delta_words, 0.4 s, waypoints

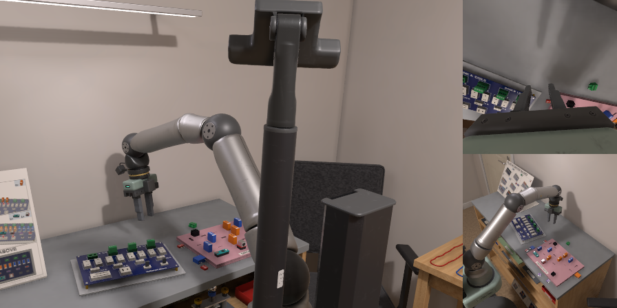R -248 538 1267, 16 98 -10, 51 0 86, 35. Base. Camera 625, 1 25 97, 100 -4 0

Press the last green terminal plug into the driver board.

R right 30 away 20 tipaway 4 ccw 18 tipleft 12 B500500500
